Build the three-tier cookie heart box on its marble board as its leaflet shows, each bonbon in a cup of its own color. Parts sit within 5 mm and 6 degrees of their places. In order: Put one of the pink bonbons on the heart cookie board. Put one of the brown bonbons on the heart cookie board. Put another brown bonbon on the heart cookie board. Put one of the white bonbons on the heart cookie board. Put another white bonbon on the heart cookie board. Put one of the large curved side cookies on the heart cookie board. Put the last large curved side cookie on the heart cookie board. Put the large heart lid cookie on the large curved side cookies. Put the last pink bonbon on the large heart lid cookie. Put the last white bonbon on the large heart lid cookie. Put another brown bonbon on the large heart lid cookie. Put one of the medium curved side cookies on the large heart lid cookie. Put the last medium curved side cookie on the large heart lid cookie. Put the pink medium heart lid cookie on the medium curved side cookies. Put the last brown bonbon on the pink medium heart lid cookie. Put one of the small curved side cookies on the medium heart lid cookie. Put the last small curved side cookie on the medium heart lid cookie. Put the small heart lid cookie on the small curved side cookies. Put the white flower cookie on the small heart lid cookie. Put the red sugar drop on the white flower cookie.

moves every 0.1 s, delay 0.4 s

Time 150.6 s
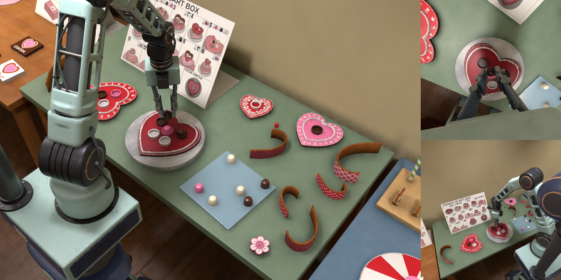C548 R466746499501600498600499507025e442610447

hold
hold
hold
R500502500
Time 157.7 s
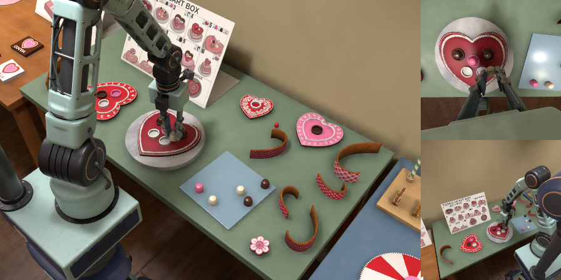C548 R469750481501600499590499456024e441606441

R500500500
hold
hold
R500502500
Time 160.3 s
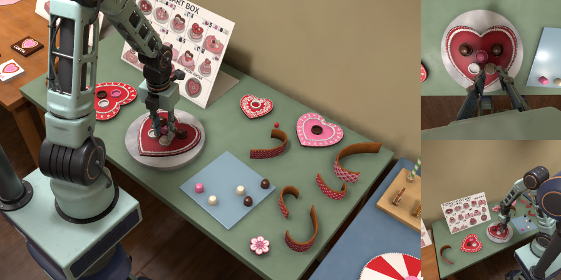C548 R465749481500600499590500456033e439606442

R531507462500504500500
R530510461500504500500
R528512460499504499500
R526514459499504499500
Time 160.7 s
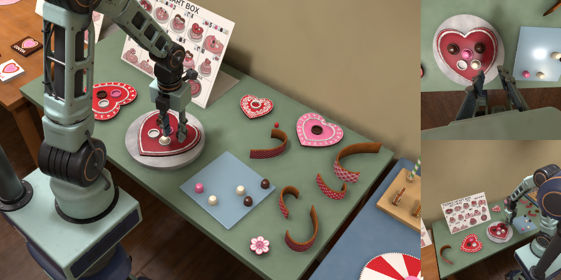C548 R475742470500600500588500452038e439602431

R525515459500504500500
R524514459500503500500
R521512462499503499500
R517510466499503499500
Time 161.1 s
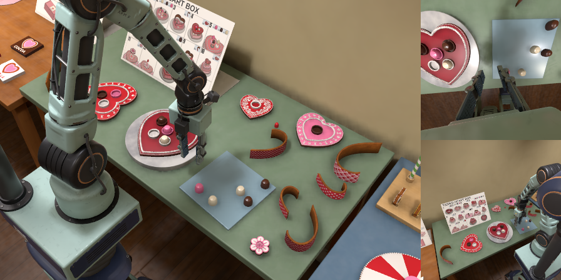C548 R487747453499600500585500447038e445603428

R512506475
R507502485
R503500494499501499500
R501500498
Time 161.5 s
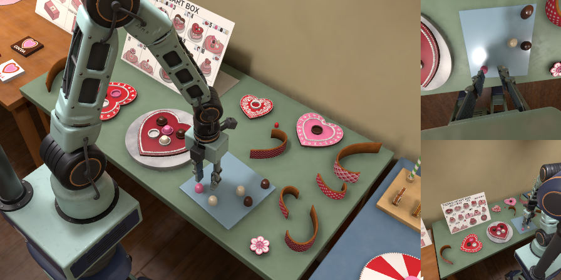C548 R496752438499600500582501443038e455605426

hold
hold
R500505500
R500509499
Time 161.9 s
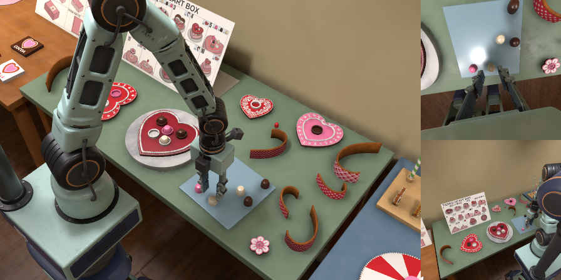C548 R500754430500600500581500441038e459606424

R501512499
R500513499
R500512500
R500509500
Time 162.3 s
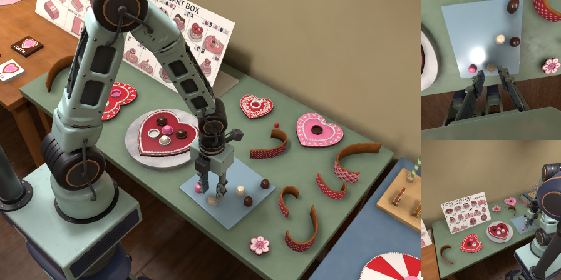C548 R500754430500600499581500441038e459606424

R500505500
R500502500
hold
hold
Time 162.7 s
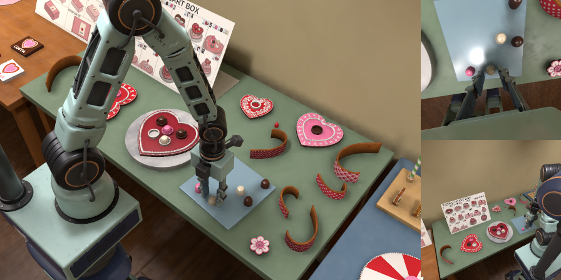C548 R500760430500600499581500441038e465609426

R500500500500500500486
hold
hold
hold
hold
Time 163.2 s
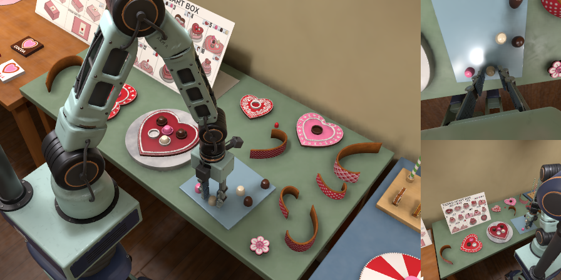C548 R500761430500600499581500441038e466610426

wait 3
R500494501
R499486504
R493478513e473489503
R487473525500501501500
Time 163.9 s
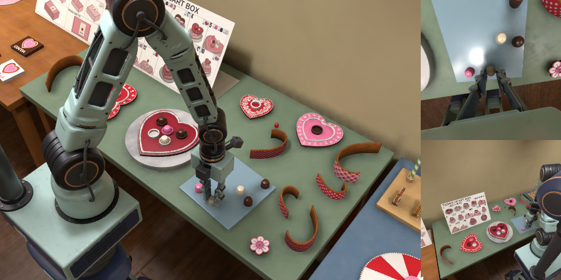C548 R500761430500600499581500441025e466610426

R481475536
R478479542500502500500
R474484545500502500500
R472488545500502500500
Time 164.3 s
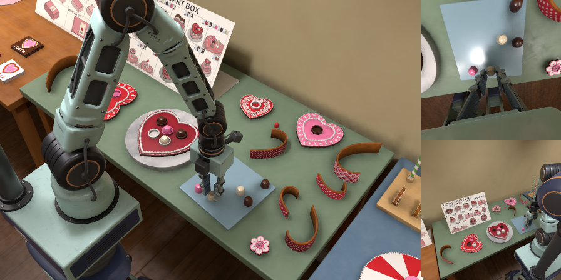C548 R499757431500600499581500441025e460607426

R470491545500502500500
R469493544
R467497542501502501500
R465500542501503501500
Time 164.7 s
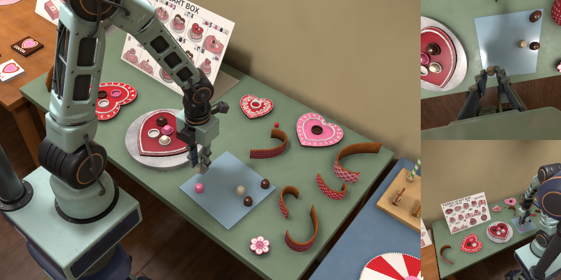C548 R489746449500600499579499439025e446603428

R463502541
R463506539500502500500
R466512533
R470517527501501501500
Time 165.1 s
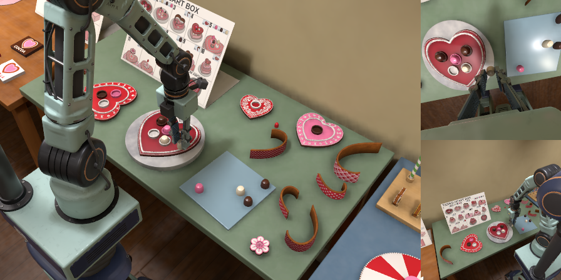C548 R476743469501600499578499437025e439602431

R481517517501501501500
R492513507
R498507502
hold
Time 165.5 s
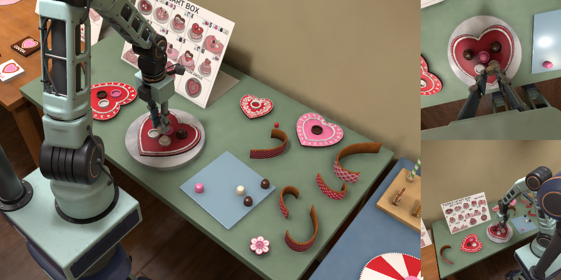C548 R460746485501600498576498435025e434605441

hold
hold
R501501499
R501503499
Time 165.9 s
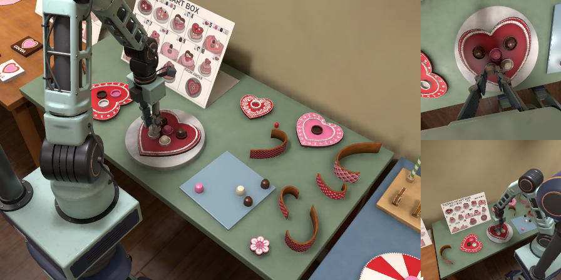C548 R455752490500600498575499434025e433608447

R501505500
R500505500
R500504500
R500504500
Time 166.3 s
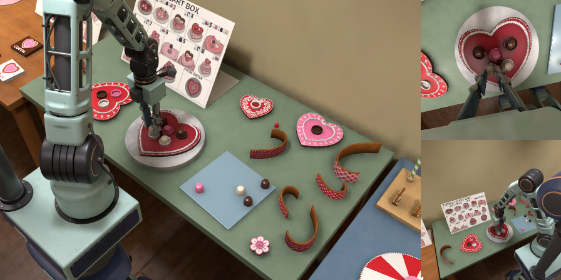C548 R455752490500600499575499434025e433608447

R500505500
R500505500
R500503499
R500502500
